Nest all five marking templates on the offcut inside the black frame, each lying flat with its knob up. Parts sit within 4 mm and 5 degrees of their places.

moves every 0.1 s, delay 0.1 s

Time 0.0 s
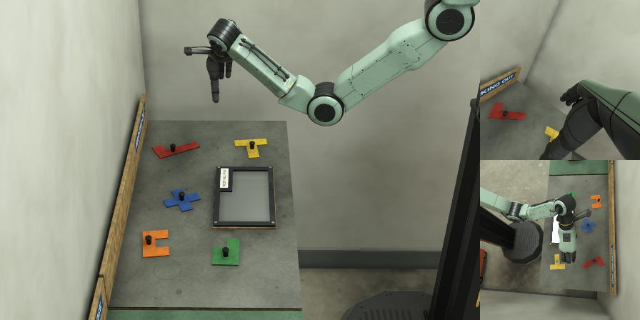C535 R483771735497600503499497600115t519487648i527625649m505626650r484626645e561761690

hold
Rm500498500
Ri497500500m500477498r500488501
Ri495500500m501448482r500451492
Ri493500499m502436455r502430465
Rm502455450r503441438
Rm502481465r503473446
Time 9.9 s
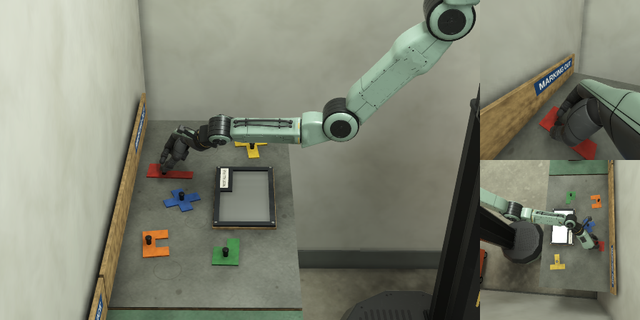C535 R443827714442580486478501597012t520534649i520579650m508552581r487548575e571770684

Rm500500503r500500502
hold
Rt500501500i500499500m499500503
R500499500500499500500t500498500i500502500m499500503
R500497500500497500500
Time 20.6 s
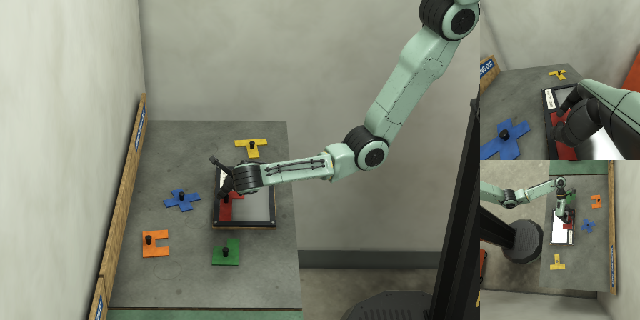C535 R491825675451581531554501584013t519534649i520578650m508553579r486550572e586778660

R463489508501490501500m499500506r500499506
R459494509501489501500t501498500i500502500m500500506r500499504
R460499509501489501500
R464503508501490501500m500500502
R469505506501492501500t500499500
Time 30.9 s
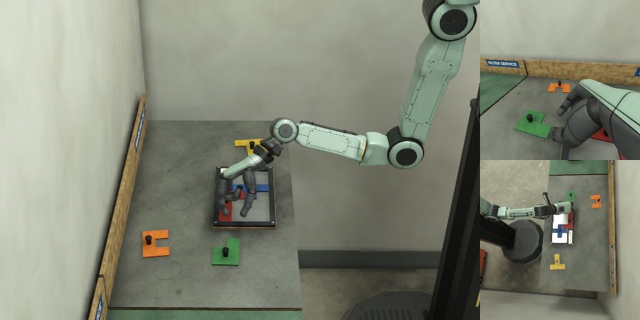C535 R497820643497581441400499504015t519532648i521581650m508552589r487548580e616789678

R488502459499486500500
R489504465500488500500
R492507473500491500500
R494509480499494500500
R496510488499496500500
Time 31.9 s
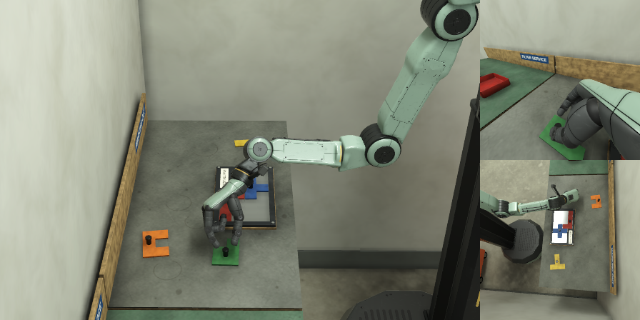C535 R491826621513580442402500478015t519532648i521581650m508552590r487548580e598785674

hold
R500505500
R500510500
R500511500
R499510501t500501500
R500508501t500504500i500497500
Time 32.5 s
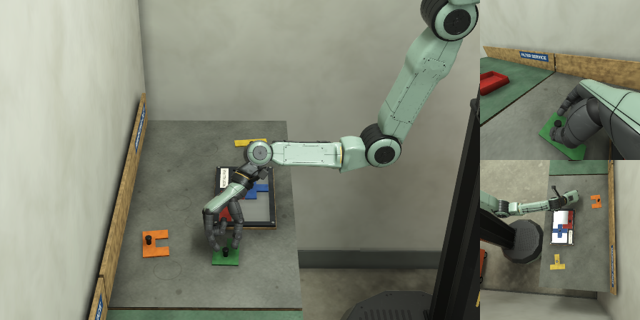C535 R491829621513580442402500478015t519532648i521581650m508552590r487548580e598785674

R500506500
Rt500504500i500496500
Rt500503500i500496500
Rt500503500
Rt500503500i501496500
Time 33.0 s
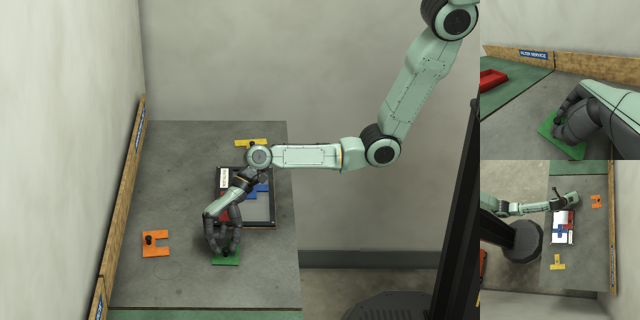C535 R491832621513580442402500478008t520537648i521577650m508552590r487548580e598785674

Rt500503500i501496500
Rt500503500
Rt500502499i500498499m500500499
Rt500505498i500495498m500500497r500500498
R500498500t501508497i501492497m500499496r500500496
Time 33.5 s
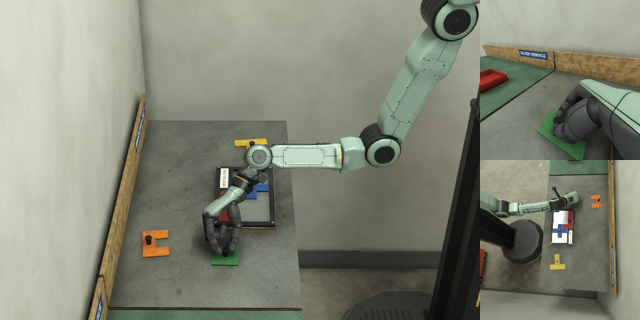C535 R491832621513580442402500478004t520539649i521574650m508552590r487548580e598785674

R500495500m500500496
R500490500t501508498m500500496r500500496
R500487500m500500496r500500497
R500487500m500500496r500500497
R500488500m500500496r500501497
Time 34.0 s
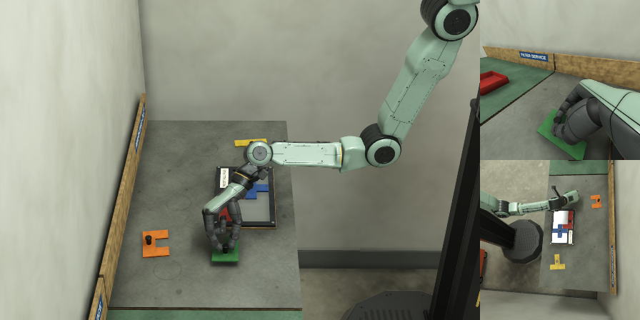C535 R491829621513580442402500478003t520540648i521573649m508552584r487549575e598785674

R500491500
R500495500m500500496r500501497
hold
Rm500501497r500501497
hold
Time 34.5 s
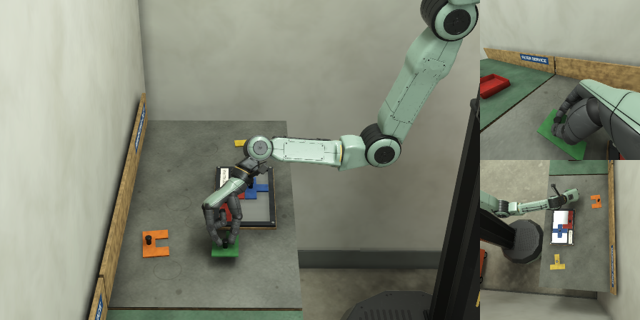C535 R491824621513580442402500478003t520540648i521573649m508552577r487550570e598785674

hold
R501493501m500501499r500501499
R501486502500502500500
R502482505500505500500
R504480508500509500500
R506485512500513500500
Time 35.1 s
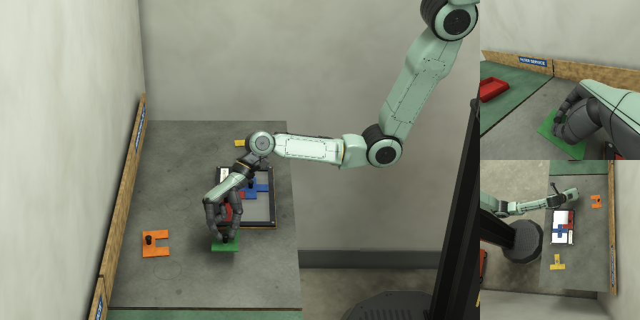C535 R491819622510580441402500482004t520540648i521573649m508554575r487551567e600785674

R508493514500516499500
R508498515500517499500
R508499516501518500500
R508500516501518500500
R508500516501518500500
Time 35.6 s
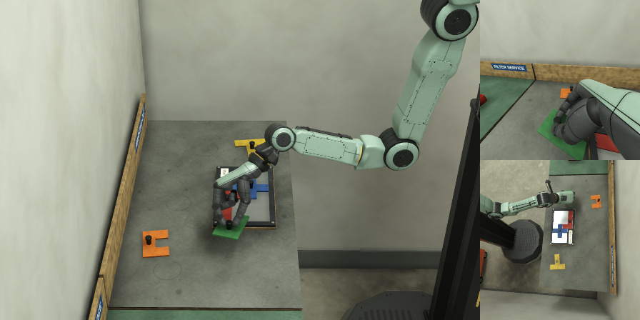C535 R494815630493581441401500512004t520540648i521573649m508554575r487551567e612788675

R507500515501518500500
R507500515500518500500
R507500515500518499500
R507500516501518499500
R507500515501518500500
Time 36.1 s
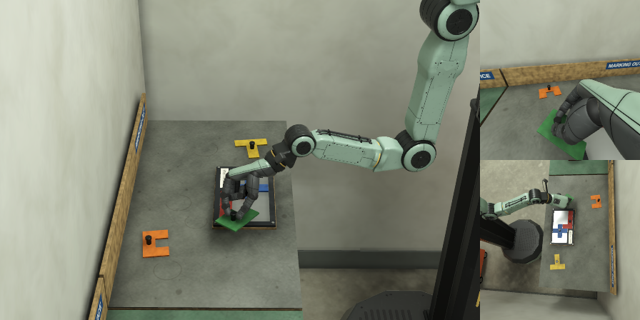C535 R498815639474581448411501545004t520540648i521573649m508554575r487551567e623790676

R508500515501518500500
R508500515500518499500
R507500515500518499500
R506501515501518499500
R506501514501518499500
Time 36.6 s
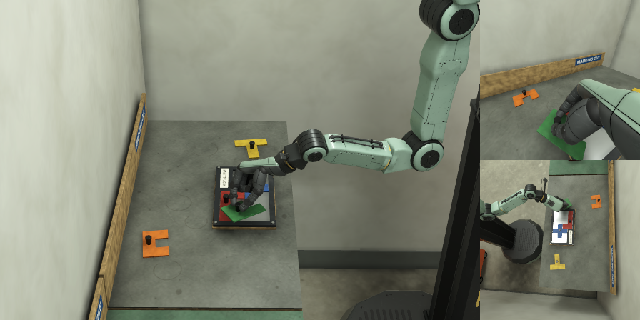C535 R501815648458582460432501573004t520540648i521573649m508554575r487551567e628790677

R506500514500518499500
R507501514500518499500
R506502514501517499500
R505503513501516499500
R505508511500514499500
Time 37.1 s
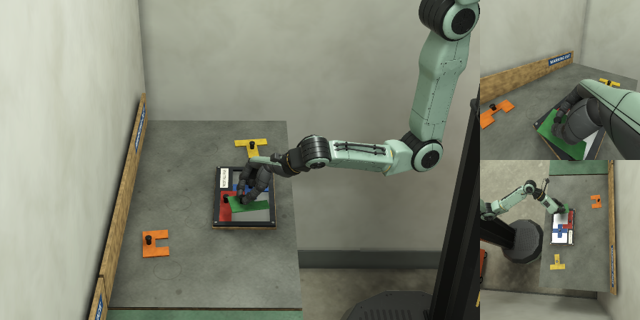C535 R504815657448582477460501592004t520540648i521573649m508554575r487551567e627790676

R504513509500512499500
R502518506500508499500
R501520502
R501516501
R501511500
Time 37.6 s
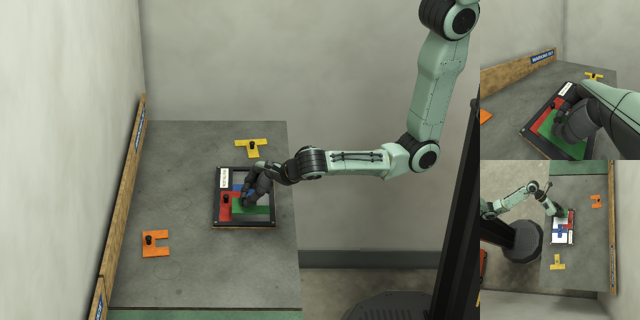C535 R506823662445583486478501597004t520540648i521573649m508554575r487551567e625790675

R500507500
R500503500
Rt503508498
hold
hold
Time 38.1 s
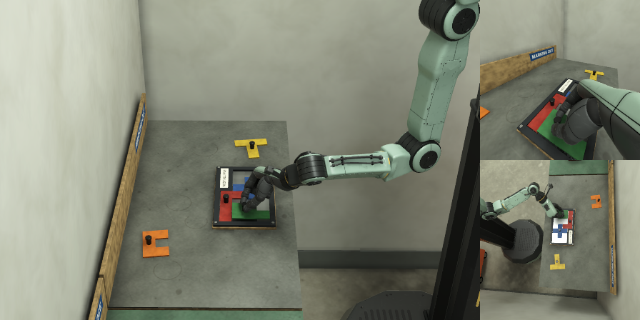C535 R506827662445583486478501597004t520540648i521573649m508554575r487551567e625790675

R500501500501501499500
R500502499501502499500
R500504499t500508498
R500505500
R500504500
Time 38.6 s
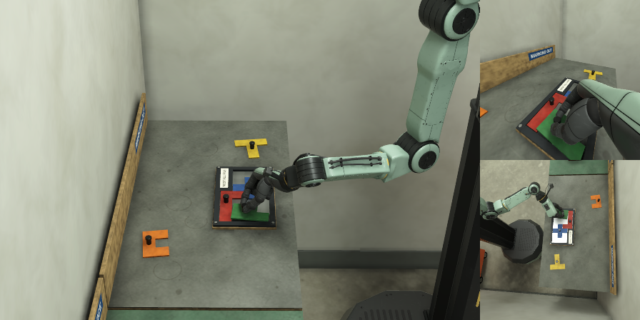C535 R506828662446583488479501598004t521540648i521573649m508554575r487551567e624790675

R500503500
R499503499
R499503499
hold
R500502500
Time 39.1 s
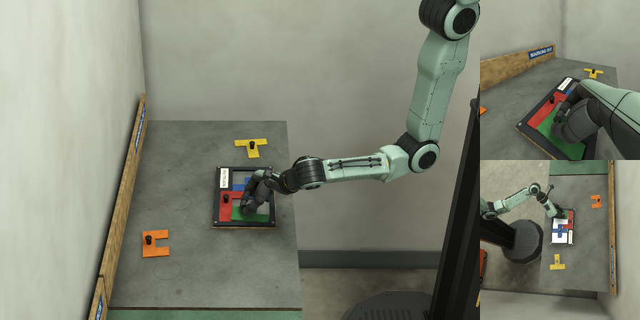C535 R505829662446583488479501598004t521541648i521573649m508554575r487551567e624790675

hold
hold
R500498498506500499500
R500496497511499499500
R500496499508495500500
R501499502502492500500
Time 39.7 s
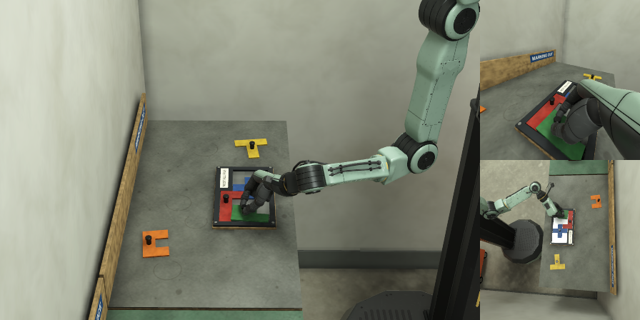C535 R505828661447584495477491597004t521541648i521573649m508554575r487551567e623790674

R502501503
R501502501500498501500
R499504500
R499504499
R499503499
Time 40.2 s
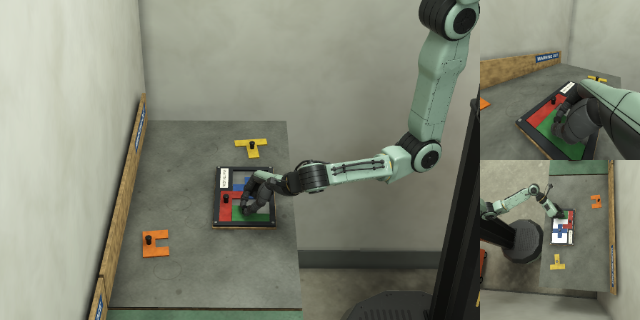C535 R506830662447584492471490595004t521541648i521573649m508554575r487551567e626790675

R500502500t499507498
R501502500
hold
R500502500
hold
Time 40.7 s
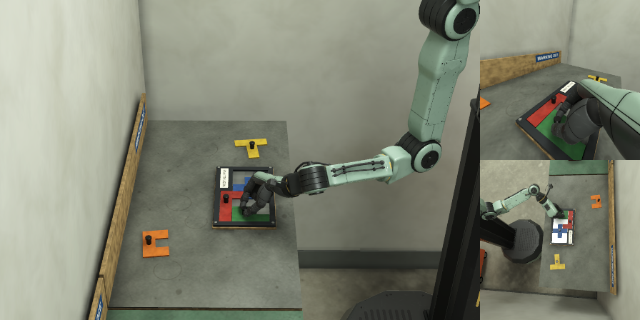C535 R506830661446584492471490595003t520541648i521573649m508554575r487551567e626790675

hold
R500500500t501505499i501495499
Rt500502500i500498500
Rt500499500i500501500
R499499500
Rt500499500i500501500
R500498500t500499500i500501500
R500493500t500498500i500502500
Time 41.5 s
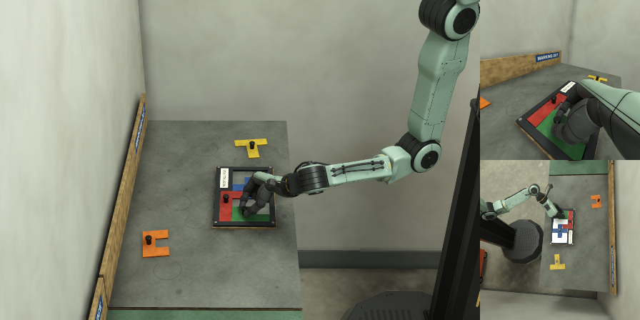C535 R505830661447584492471490595006t519539648i521575650m508554575r487551567e626790675

R500488502500499500500
R501482511500496500500i500500499
R502479521499494500500t500498500i499500500m500499506r500498505
R502483531498491500500t500497500i499501500m500499507r500497507
R502490538499488500500i499502501r500497508
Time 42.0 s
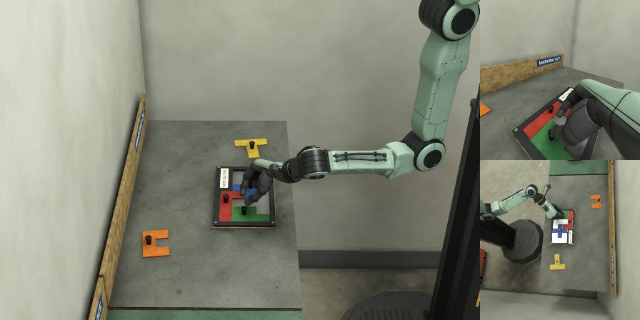C535 R506822667448584488464492593009t519537648i521576649m509553578r487550570e629790677

R503495540499488501500t500496501i499504501r500499507
R503497538499489501500m500498505r500500505
R503499536499489501500t500498500i500502500
R502501535499489500500m499499505r500500502
R502500536499490500500
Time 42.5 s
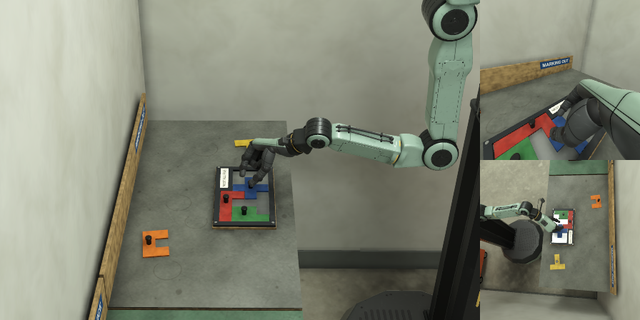C535 R507820688452584474444494583014t519532649i520580650m509551586r487548579e640790678

R502500536499490500500m500501502
R502500536499489501500m500501502
R502500537499489500500
R502500538499489500500
R502500540499488500500
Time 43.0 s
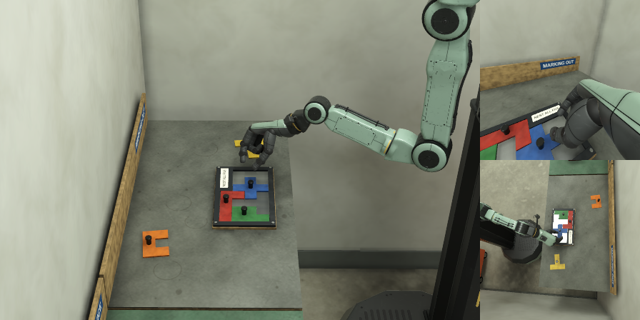C535 R509820708459583462428496569015t519532648i520581650m508552589r487548580e635790676

R502501544499486499500
R502500547499485499500
R502500549499485499500
R502501550499485499500
R502502546499486499500
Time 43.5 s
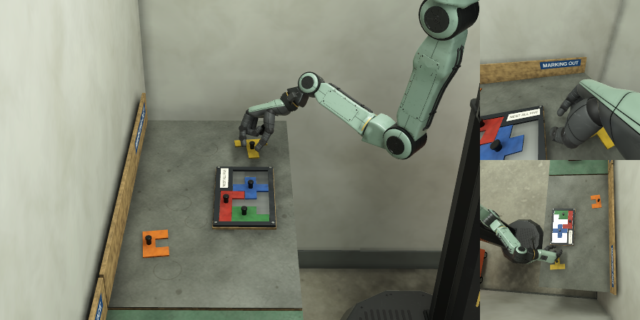C535 R510820732471581450412498547015t519532648i520581650m508552589r487548580e619789689

R502503540500487499500
R502506531500490499500
R501508523500493499500
R501510514500496499500
R500509507
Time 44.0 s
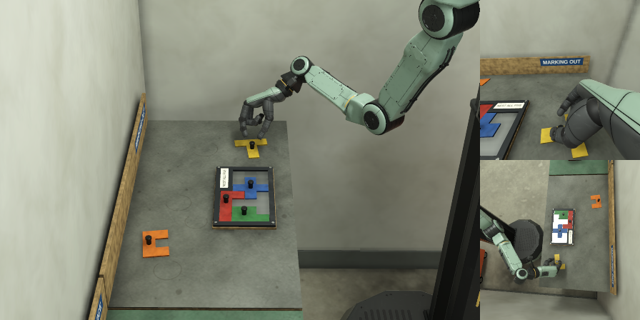C535 R511823750483581444404500529015t519532648i520581650m508552589r487548580e606782710

R500507502501499500500
R500504500
hold
hold
R500500500
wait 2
R500504500
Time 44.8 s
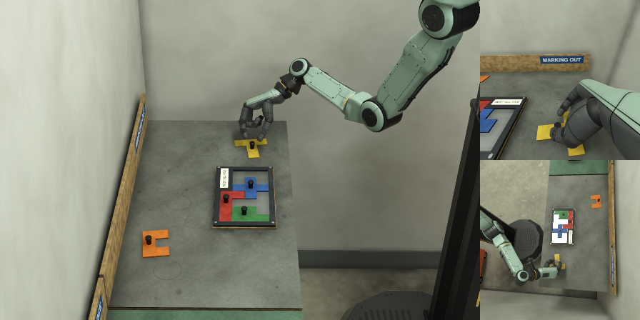C535 R511826751484581444404500528015t519532648i520581650m508552589r487548580e604781712

R499508500
R499510500
R500511500i500499500
R500509500t500504500i500496500
R500506500i500495500
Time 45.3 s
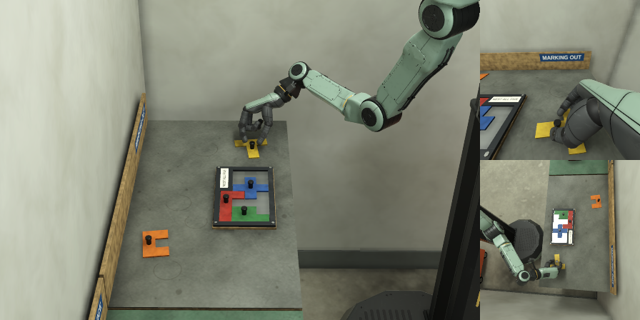C535 R511830751484581444404500528015t519532648i520581650m508552589r487548580e604780712

R500503499t500504500i500495500
Rt500503500i500495500
Rt500503500i500495500
R500500500t500503500i501495500
Rt500504500
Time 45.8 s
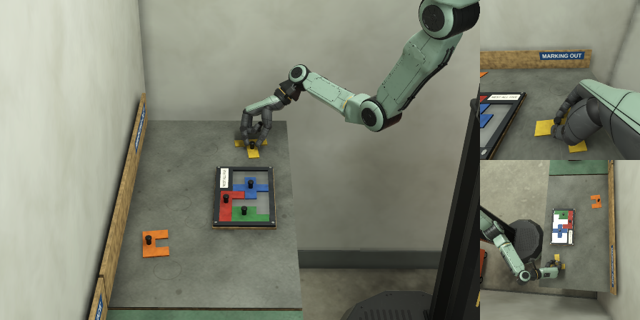C535 R511832751484581444404500528006t519538648i521574650m508552589r487548580e604780712

Rt501503499i501496499r500500499
Rt501507498i501492497m500500497r500501497
Rt501510497i502489496m500500496r500500496
R500498500r500500496
R500496500t501511497i501490497m500500496r500500497
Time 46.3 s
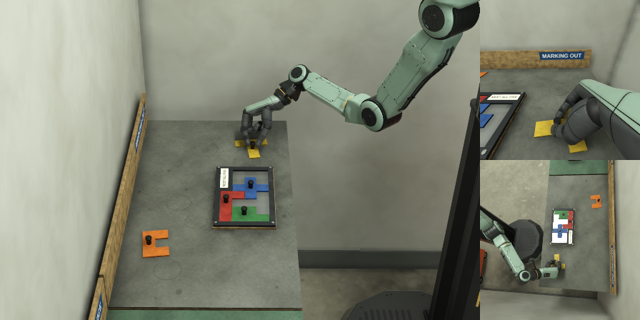C535 R511832751484581444404500528004t520539648i522571650m508552587r487549577e604780712

R500491500m500500496r500500497
R500487500m500500496r500500497
R500487500m500500496r500501497
R500488500m500500496r500501497
R500491500
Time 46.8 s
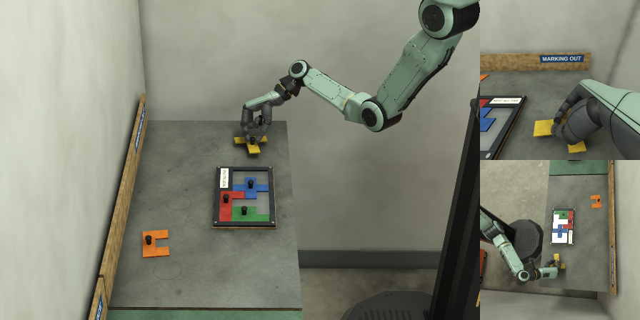C535 R511827751484581444404500528003t519539648i521571650m508552581r487549572e604781712

R500495500m500501497r500501497
R500497500
hold
Rm500501499r500502499
hold
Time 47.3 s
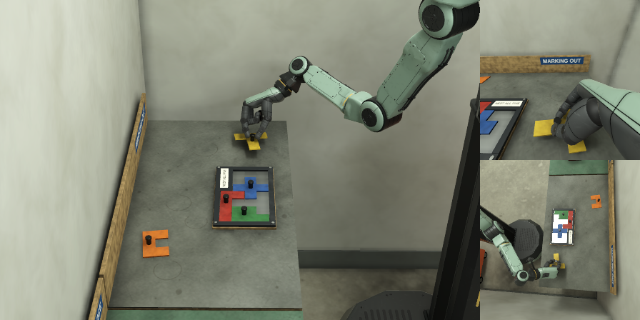C535 R511824751484581444404500528004t519539648i521571650m508553577r487550568e604781712

hold
R500495499
R500488498500501500500
R501483493500505500500
R501480487500509500500
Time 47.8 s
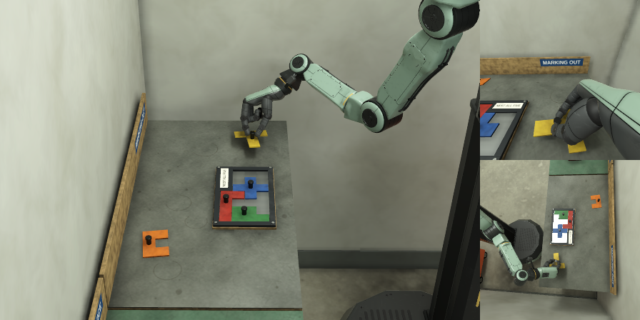C535 R511821751483581444404500529004t519539648i521571650m508554576r487552568e604781711

R501483479500512500500
R501490474500515500500
R501496472501517500500
R500499471501518499500
R500500470500518499500
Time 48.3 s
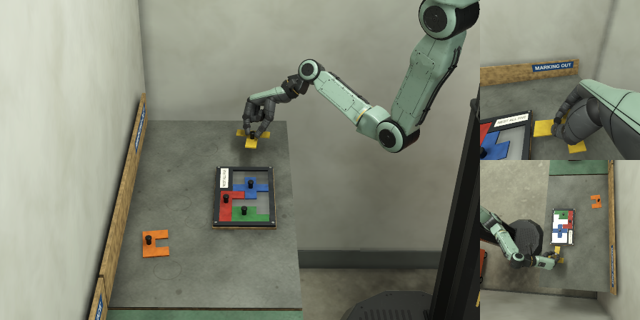C535 R511815739469582452416500554004t519539648i521571650m508554576r487552567e614787695

R501500470500518500500
R501500471501518500500
R501500471501518500500
R500500470500518500500
R500500471500518500500
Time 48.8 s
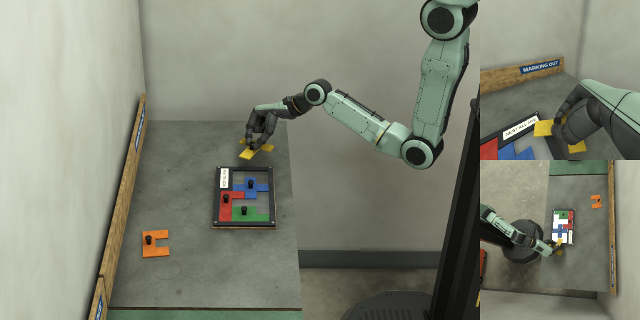C535 R511815723455583467440500580004t519539648i521571650m508554576r487552567e629790679

R500499472500517499500
R500499472500517499500
R499500472500517500500
R499500472500517500500
R499500472500517499500
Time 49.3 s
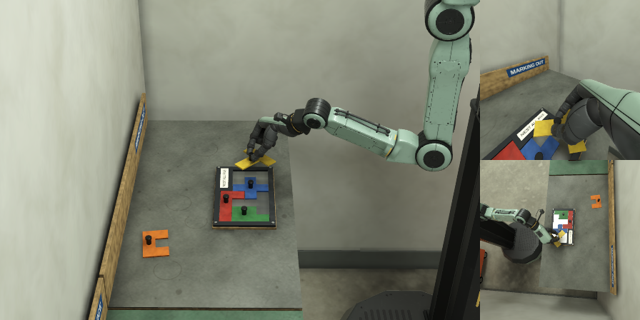C535 R511815708447583484469499595004t519539648i521571650m508554576r487552567e637790677

R499500472500518499500
R499500471500518499500
R499500471499518498500
R498500471499518498500
R498500470499519498500
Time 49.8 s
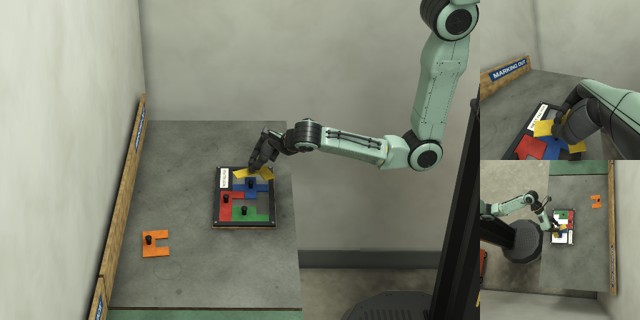C535 R511815692446584503503499600004t519539648i521571650m508554576r487552568e628790677

R498501471499518498500
R498503473499517498500
R499506475499516498500
R499511478499514498500
R499516484499510499500
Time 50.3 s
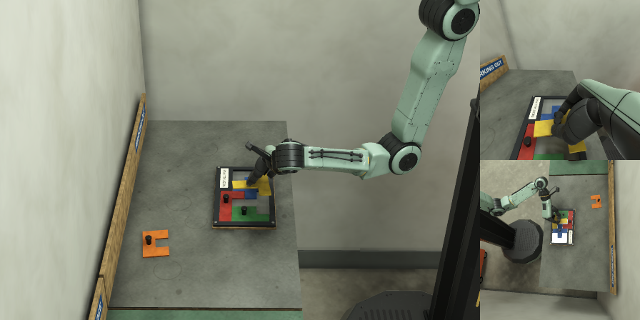C535 R510816678450585520535499593004t519539648i521571650m508554576r487552568e611788669

R499519492
R500518498499501499500
R500513500
R500508501
R500504500
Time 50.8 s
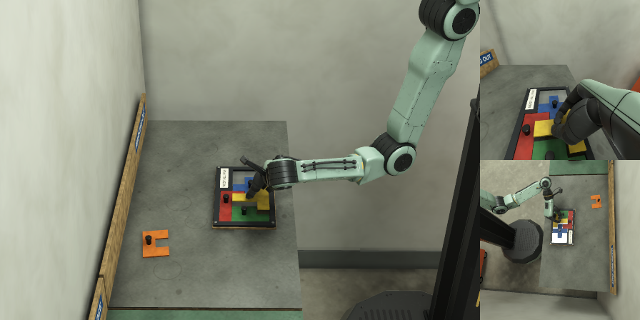C535 R510825675453585522542499591004t519539648i521571650m508554576r487552568e606786667

R500502500
hold
hold
hold
R501501500500501499500
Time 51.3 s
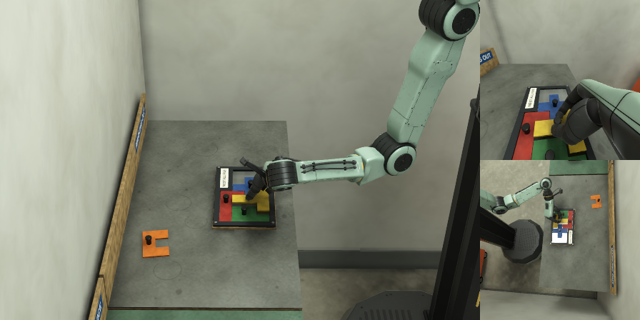C535 R510826675453585522542499591004t519539648i521571650m508554576r487552568e606786667

R501503500499502499500
R500504500t503511497
R500505500
R500504500
R501504500
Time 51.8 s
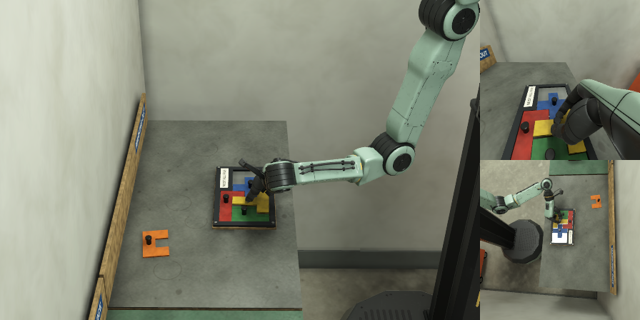C535 R510828675454586522543500590004t520539648i521571650m508554576r487552568e605786667

R501503500
R500502500
R500501500
hold
hold
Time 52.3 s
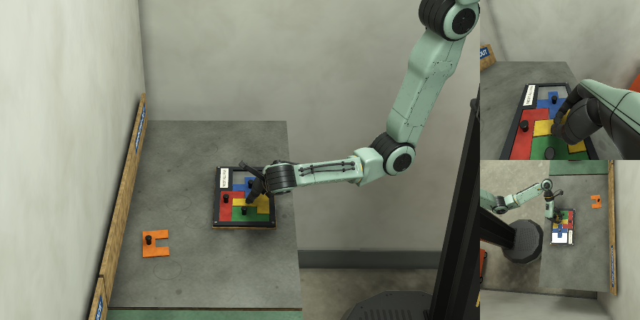C535 R510830675454586522543500590004t520539648i521571650m508554576r487552568e606786667

R500500500
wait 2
Rt501508498i501492498
R500499500t500503499i500497499
Rt500499500i500501500
R500499500
R500498500t501499500i500501500
R500497500i500501500
R500494500t500497500i499503500
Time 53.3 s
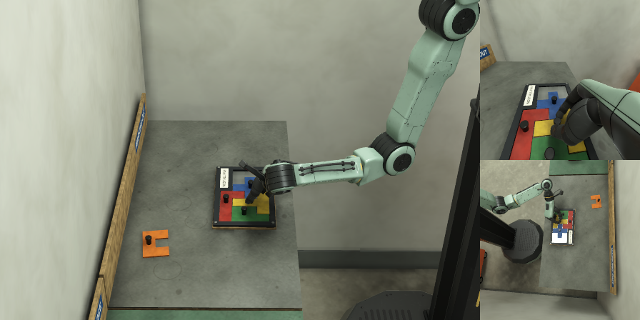C535 R510829675454586522543500590007t520537648i521573650m508554576r487552568e606786667

R499489500500499500500t500496500i499504500
R493483496500496500500t500497500m500500502r500499503
R485479492501492501500t500499500i500503500m500498508r500498506
R477484488501487501500m500499505r500499506
R471492484500484501500m500497506r500499506
